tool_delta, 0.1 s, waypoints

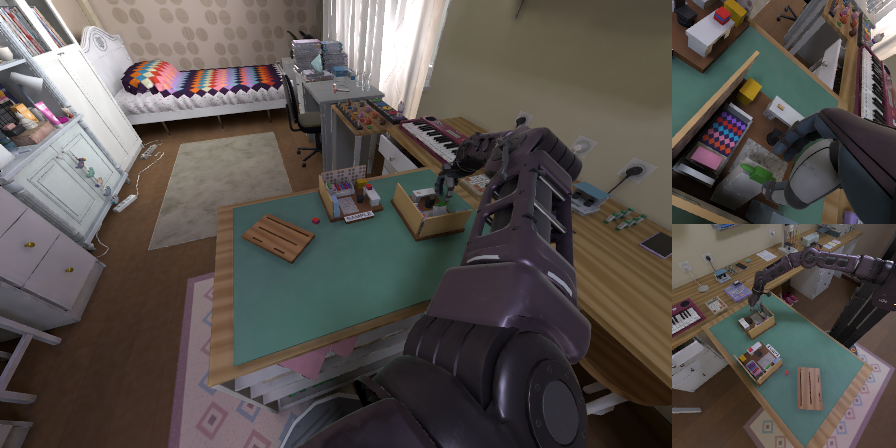R 352 467 577, 7 97 -23, -10 24 97, 29, tips 12 19 104, 20 60 106, 5 61 105, -8 34 55, -18 33 50. Base. Head -38 46. Camera 603, 0 72 69, 100 0 0

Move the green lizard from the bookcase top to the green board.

R502497513501501490493t500505500i500496499m500498500r500500500l500500500 B500500499 E501500
